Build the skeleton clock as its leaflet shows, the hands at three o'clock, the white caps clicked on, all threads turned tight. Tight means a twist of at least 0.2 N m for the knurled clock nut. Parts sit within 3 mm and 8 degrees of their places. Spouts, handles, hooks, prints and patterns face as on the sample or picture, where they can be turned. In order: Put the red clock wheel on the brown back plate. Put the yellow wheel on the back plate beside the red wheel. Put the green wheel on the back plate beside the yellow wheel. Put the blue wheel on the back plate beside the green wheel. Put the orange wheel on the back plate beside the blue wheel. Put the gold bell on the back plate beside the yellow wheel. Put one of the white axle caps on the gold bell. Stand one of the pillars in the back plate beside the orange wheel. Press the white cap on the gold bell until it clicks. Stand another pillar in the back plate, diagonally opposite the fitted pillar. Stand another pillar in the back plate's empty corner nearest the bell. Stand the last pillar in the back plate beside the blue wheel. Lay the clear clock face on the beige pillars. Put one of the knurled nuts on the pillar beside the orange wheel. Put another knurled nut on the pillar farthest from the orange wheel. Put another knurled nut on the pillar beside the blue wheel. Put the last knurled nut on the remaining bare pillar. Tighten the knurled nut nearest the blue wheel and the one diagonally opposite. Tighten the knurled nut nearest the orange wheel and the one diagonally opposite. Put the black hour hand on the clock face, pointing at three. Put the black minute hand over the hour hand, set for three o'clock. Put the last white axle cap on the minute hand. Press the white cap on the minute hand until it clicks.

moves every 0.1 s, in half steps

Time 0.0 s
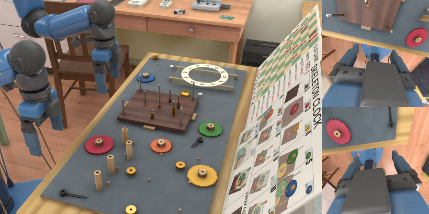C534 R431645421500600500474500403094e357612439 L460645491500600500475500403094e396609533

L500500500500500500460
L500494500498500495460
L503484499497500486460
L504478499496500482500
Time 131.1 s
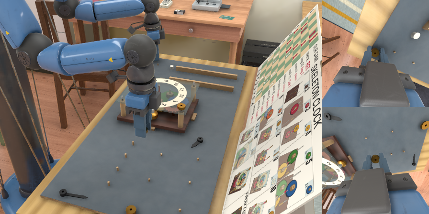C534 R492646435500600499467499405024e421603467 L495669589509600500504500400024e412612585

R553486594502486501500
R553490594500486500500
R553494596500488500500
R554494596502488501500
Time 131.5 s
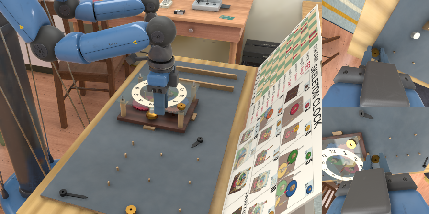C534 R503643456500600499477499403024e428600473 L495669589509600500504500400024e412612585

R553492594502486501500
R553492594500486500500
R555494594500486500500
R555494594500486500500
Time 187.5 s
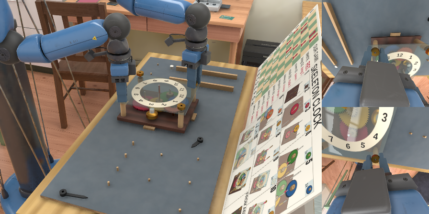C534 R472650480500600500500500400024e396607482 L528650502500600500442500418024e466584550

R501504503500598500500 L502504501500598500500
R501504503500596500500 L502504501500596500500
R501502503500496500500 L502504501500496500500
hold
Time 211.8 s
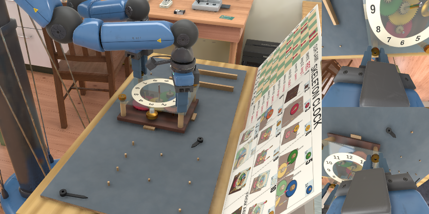C534 R517649465500600500501500400023e440588476 L483649516500600500440500420024e429606573

R508504503500602500500 L502504505499602502500
R508504503500602500500 L502504505502600501500
R508504503500600500500 L503504503501600498500
R506504502500600500500 L504504501500602500500
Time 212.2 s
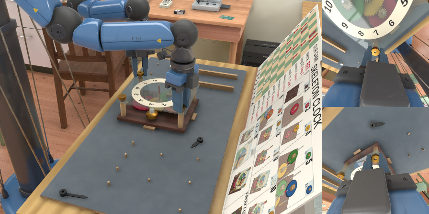C534 R517649465500600500430500428023e440588476 L483649516500600500401500486022e429606573

R506504500500602500500 L504504501500602500500
R506504500500602500500 L504504501500600500500
R506504500498600499500 L504504501500600500500
R506504500500600500500 L504504501500602500500
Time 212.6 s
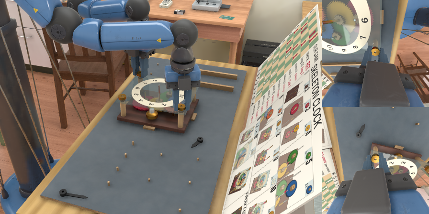C534 R517649465500600500400500498023e440588476 L483649516500600500419500559022e429606573

R506504500500602500500 L502504501500602500500
R506504500500602500500 L501504503500600500500
R506504502500600500500 L501504503500600500500
R504504501499600502500 L501504503500602500500
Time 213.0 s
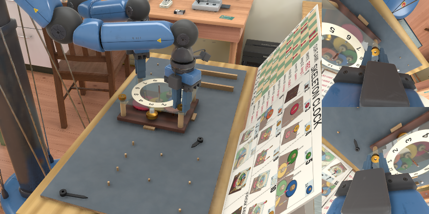C534 R517649465500600500427500569023e440588476 L483649516500600500484500599022e429606573

R504504501499600502500 L501504503500602500500
R504504501500602500500 L501504503500600500500
R504504501500594500500 L501504503500594500500
R504504501500558500500 L501504504500558500500
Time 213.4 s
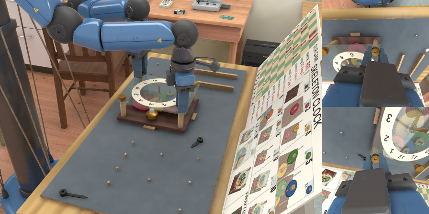C534 R517649465500600500490500599023e440588476 L483650516500600500553500585022e429606573

L501504504500520500500
hold
hold
L501502503500500500500
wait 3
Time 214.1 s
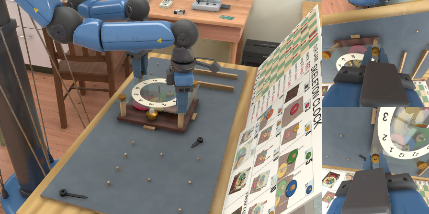C534 R517649465500600500493500600023e440588476 L483650516501600500557500583022e429606573

R504504501500492500510 L501502504500490500510
R504504501500478500509 L501504504500476500509
R504504501500444500500 L501504504499444502500
R504504501500410500500 L501504504499414502500
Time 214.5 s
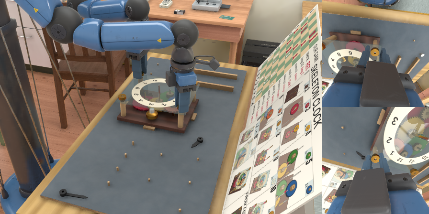C534 R517649465500600500462500593031e440588476 L483650516500600500529500596032e429606573

R504504501500396500500 L503502503500400500500
R504504501500392500500 L504502501500398500500
R506506502500392500500 L504502499500400500500
R506506502500392500500 L504504499500400500500
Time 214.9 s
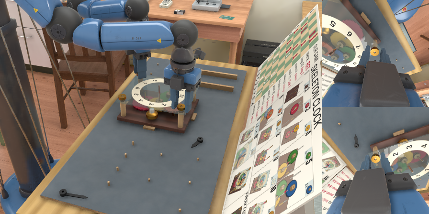C534 R517650465500600500406500535032e440588476 L483649516501600500453500588031e428606573

R504504501500392500500 L504504501499400502500
R504504501500392500500 L503502503499398502500
R504504501499392502500 L503502503500398500500
R504504501500392500500 L504504501500400500500
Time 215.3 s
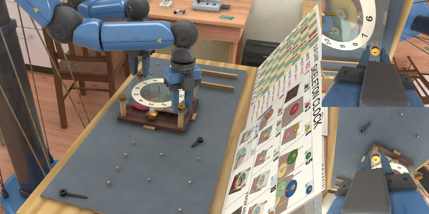C534 R517649465500600500411500454032e440588476 L483649517501600500405501530031e429606573

R504504501500392500500 L502504501499400502500
R504504499500392500500 L502502501499398502500
R506504502500392500500 L504502501502398501500
R504504501500392500500 L504504501502400501500
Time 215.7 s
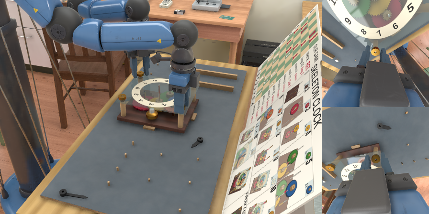C534 R517650465500600501474501403032e440588476 L483649516500600500411500454031e429606573

R504504501500392500500 L502504501500400500500
R504504501500392500500 L502504501500400500500
R504504501500392500500 L504504501500400500500
R504504501500392500500 L504502501500398500500
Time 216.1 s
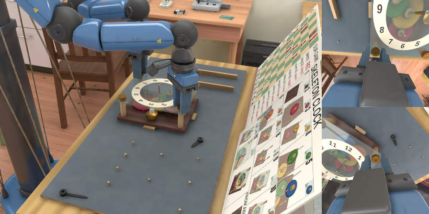C534 R517650465500600501554501416032e440588476 L483650516500600501469500405031e429606573

R504504501498392499500 L503502503497398501500
R506504502498392499500 L503504503497400501500
R506504502500392500500 L504504501500400500500
R504504499500392500500 L504502501502400501500
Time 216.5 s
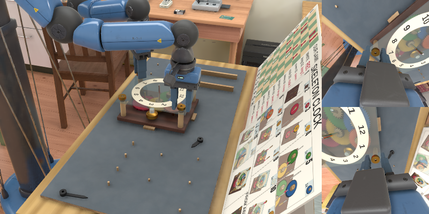C534 R517649466500600501599500484032e440588476 L483649516500600500544500410031e429606573

R504504499500392500500 L502502501500398500500
R504504501500392500500 L502504501500398500500
R504504501500392500500 L504504501500400500500
R504504501500392500500 L504504501500400500500
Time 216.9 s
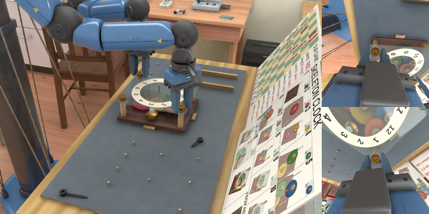C534 R517650465500600501578500562032e440588476 L483650516500600500595500468031e429606573

R504504501500392500500 L504504501500398500500
R504504501498400499500 L504502501499400502500
R504504501498438499500 L502502501500400500500
R504504499500478500500 L501504503500406500500
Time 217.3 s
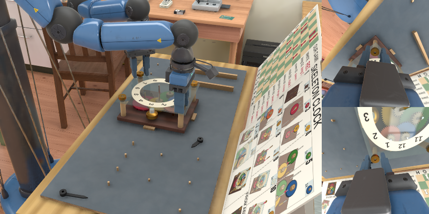C534 R517649465500600500530500595032e440588476 L483650516500600500590500543031e429606573

L503504503500442500500
L504502501
R506504502 L504502501500498500500
hold
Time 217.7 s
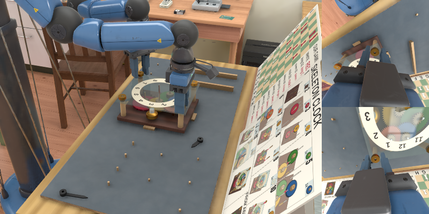C534 R517649465500600500530500595032e440588476 L483649516500600500582500557031e429606573

R504504501499502502468 L504504501500502500468
R504504501499508502500 L502504501500508500500
R504504501500520500500 L502504501500520500500
R504504501500554500500 L504504501499554502500
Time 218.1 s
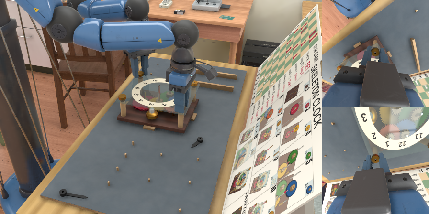C534 R517649465500600500542500591024e440588476 L483650516500600500589500546024e429606573

R504504501500586500500 L504504501499586502500
R506504502500598500500 L504504501500598500500
R506504502500600500500 L504502501498600499500
R506504502500602500500 L504502501500600500500
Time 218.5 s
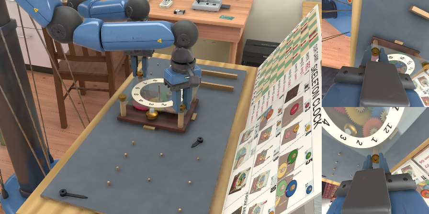C534 R517650465500600500593500537023e440588476 L483650516500600499596500473024e429606573

R506504502500602500500 L504502501500602500500
R506504502500600500500 L503502503500602500500
R506504502500600500500 L501502503500600500500
R506504502500602500500 L501502503500600500500
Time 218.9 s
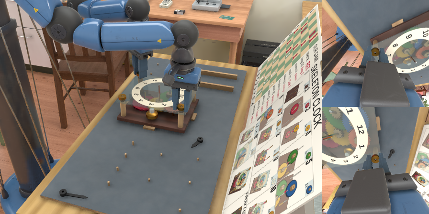C534 R517650465500600500592500461023e440588476 L483650516500600500550500413024e429606573

R506504502500602500500 L501504503499602502500
R506504502500600500500 L501504503499602502500
R506504502500600500500 L501504503500602500500
R506504502500602500500 L501504503500600500500
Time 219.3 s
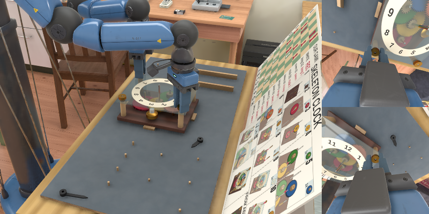C534 R517650465500600500538500408023e440588476 L483650516500600500474500403024e429606573

R506504502500602500500 L503504503500600500500
R506504502500600500500 L503504503502602501500
R506504502500600500500 L502504505502602501500
R506504502500600500500 L502504505500600500500
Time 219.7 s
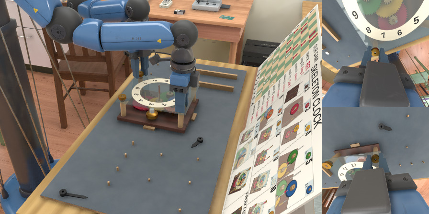C534 R517650465500600500463500407023e440588476 L483650516500600500414500450024e429606573

R506504502500602500500 L502502505500600500500
R506504502500602500500 L502502505500600500500
R506504502500602500500 L503504503502602501500
R506504502500602500500 L503502503502602501500
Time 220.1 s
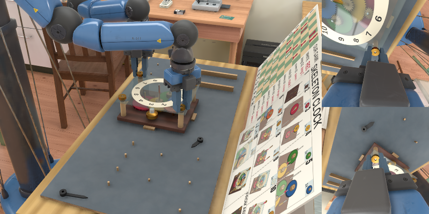C534 R517650465500600500408500461023e440588476 L483650516500600500403500525023e429606573

R506504502500600500500 L504502501500600500500
R506504502500600500500 L504502501500602500500
R506504502500600500500 L502502501500602500500
R506504502500602500500 L501502503500600500500
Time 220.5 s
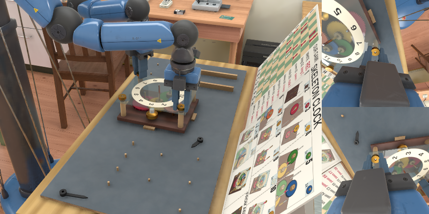C534 R517650465500600500407500536023e440588476 L483650516500600500448500585022e429606573

R506504502500602500500 L501502503500600500500
R506504502500602500500 L501502503500602500500
R506504502500602500500 L501502503500602500500
R506504502500600500500 L501502503499602502500
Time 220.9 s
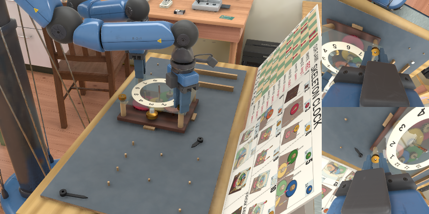C534 R517650465500600500459500591023e440588476 L483650516501600500523500597022e429606573

R506504502500594500500 L501502503499594502500
R506504502500558500500 L501502503500558500500
R506504502500520500500 L502502505500520500500
hold
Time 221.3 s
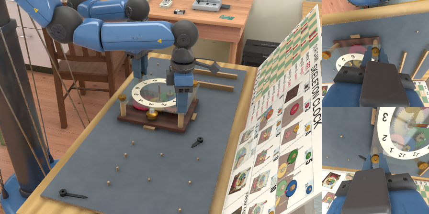C534 R517650465500600500494500600023e440588476 L483650516501600500556500583022e429606573

hold
L503502503500500500500
hold
hold
hold
L503502503500500500500
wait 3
R506504502500498500510 L503502503500498500510
R506504502500490500509 L503502503500490500509
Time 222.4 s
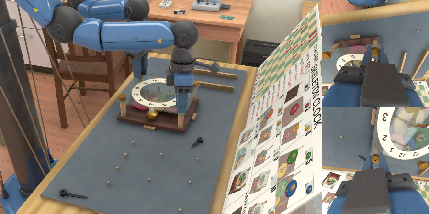C534 R517650465500600500494500600023e440588476 L483650516501600500557500582022e429606573

R506504502500478500500 L502502505500476500500
R506504502500446500500 L502502505499444502500
R504504501500414500500 L503504503499414502500
R504504501500400500500 L504504501500400500500
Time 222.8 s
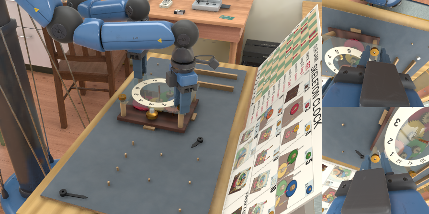C534 R517650466500600500456500590032e440588476 L483650517500600499519501598031e429606573

R504504499500398500500 L503504499500398500500
R504504499500400500500 L502504501500400500500
R504504501500400500500 L504502501500400500500
R504504501499398502500 L504502501499400502500
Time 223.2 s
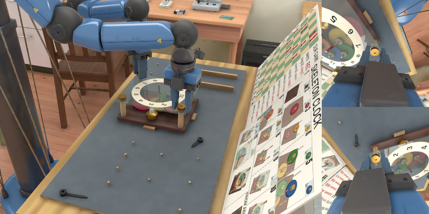C534 R517650465501600500405501533032e440588476 L483650516501600500445501583031e428606573

R504504501499398502500 L504504501499400502500
R504504501500400500500 L504504501502398501500
R504504501500400500500 L502502501502398501500
R504504501500398500500 L502502501500400500500
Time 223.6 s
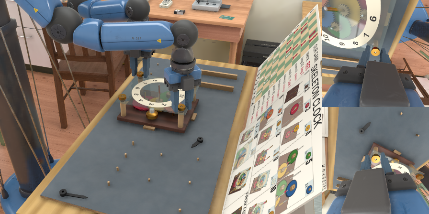C534 R517650465500600500410500457032e440588476 L483650516500600501402500520031e429606573

R504504501500398500500 L501504503500400500500
R504506501500400500500 L503504503499400502500
R504504501500400500500 L504504501499400502500
R504504501499398502500 L504502501500398500500
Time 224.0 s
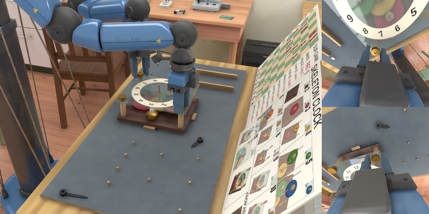C534 R517650465501600500467501406032e440589476 L483650516499600500416500446031e429606573

R506504500499400502500 L504502501500398500500
R506504502500400500500 L502504501500400500500
R504504501500398500500 L502504501500400500500
R504504501500398500500 L503504503500400500500
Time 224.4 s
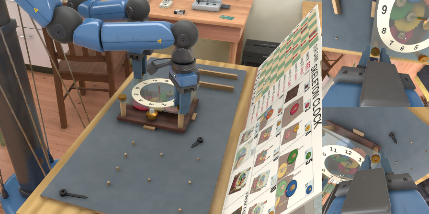C534 R517650465500600500543500410032e440588476 L483650516500600500478500402031e429606573

R504504501500400500500 L503502503500398500500
R504504501500400500500 L504502501500398500500
R504504501500400500500 L504504501499400502500
R504504499500400500500 L502504501499400502500
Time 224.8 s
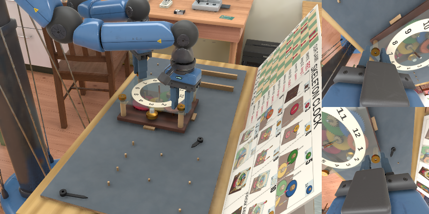C534 R517650465500600501594500465032e440588476 L483650516500600500553500415031e429606573

R504504499500398500500 L502502501500398500500
R504504501500398500500 L504502501500400500500
R504504501500400500500 L504504501500400500500
R506504502500400500500 L504504501500400500500
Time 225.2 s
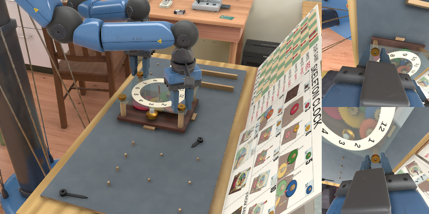C534 R517650465500600501591500541032e440588476 L483650516500600500597500477031e429606573

R506504502500398500500 L504504501500398500500
R504504501500398500500 L504504501500398500500
R504504501500406500500 L504502501500406500500
R504504501500444500500 L502502501500444500500
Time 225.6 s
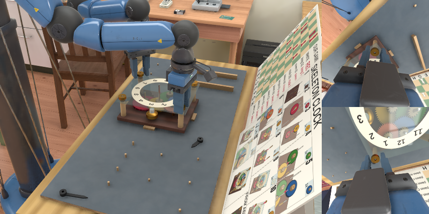C534 R517650465499600500537500593032e440588476 L483650516500600500586500550031e429606573

R504504501500482500500 L502504501500482500500
hold
R504504499500500500500
L503502503
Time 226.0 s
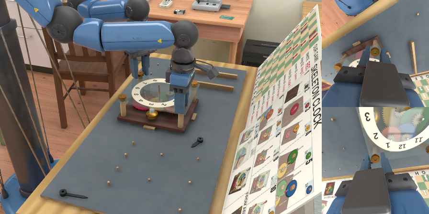C534 R517650465500600500529500596032e440588476 L483650516500600500582500557031e429606573

R504504501500502500468 L503502503500500500468
R504504501500508500500 L504504501500506500500
R506504502500520500500 L504504501500520500500
R506504502499554502500 L502502501499554502500
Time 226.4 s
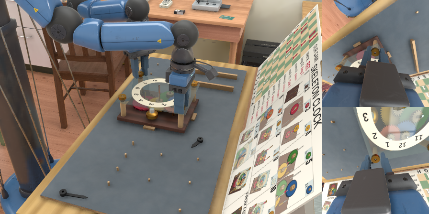C534 R517650465500600500537500593028e440588476 L483650516500600500586500551024e429606573

R504504501499584502500 L504502501500586500500
R504504501500598500500 L504502501500598500500
R504504501500600500500 L504502501500600500500
R506504502500600500500 L504502501500602500500
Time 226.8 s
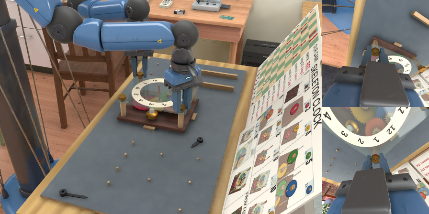C534 R517650465500600501588500547024e440588476 L483650516500600500599500483024e429606573

R506504502500602500500 L504502501500602500500
R506504502499602502500 L504502501500600500500
R506504502499600502500 L502502501500600500500
R506504502500600500500 L501502503500602500500
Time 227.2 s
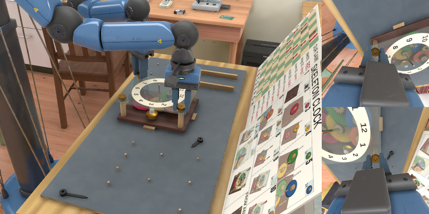C534 R517650465500600500596501471024e440588476 L483650516500600500558500419024e429606573

R506504502500602500500 L501502503499602502500
R506504502500602500500 L501502503499602502500
R506504502500600500500 L501502503500600500500
R506504502500602500500 L501502503500600500500
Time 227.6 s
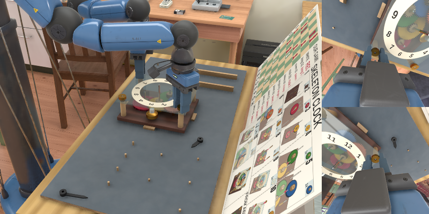C534 R517650465500600501548501412024e440588476 L483650516500600500484500401024e429606573

R506504502500602500500 L501502503500602500500
R506504502500602500500 L501502503500602500500
R506504502500602500500 L503502503500600500500
R506504502500600500500 L502502505502600501500
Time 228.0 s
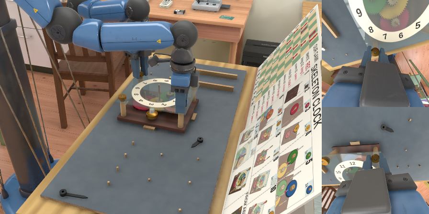C534 R517650465500600500472500404024e440588476 L483650516500600500419500441024e429606573

R506504502500600500500 L502502505502602501500
R506504502500600500500 L502502505500602500500
R506504500500602500500 L502502505500600500500
R506504500500602500500 L502502505500600500500
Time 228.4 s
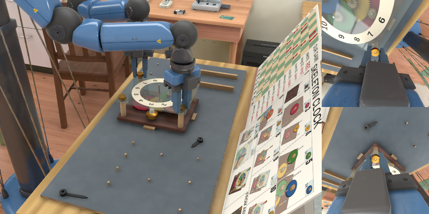C534 R517650465500600500413500451024e440588476 L483650516500600499401500515024e429606573

R506504500500600500500 L503502503502600501500
R506504500500602500500 L503502503503602499500
R506504500500602500500 L505502504501602498500
R506504502499600502500 L505502504500600500500
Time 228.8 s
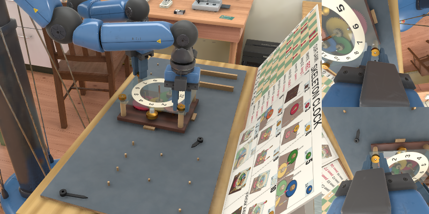C534 R517650465500600500404500527024e440588476 L483650516500600500440500580024e429606573

R504504501499602502500 L505502504500600500500
R504504501500602500500 L503502503500600500500
R504504501500600500500 L503502503500602500500
R504504501500600500500 L503502503500602500500
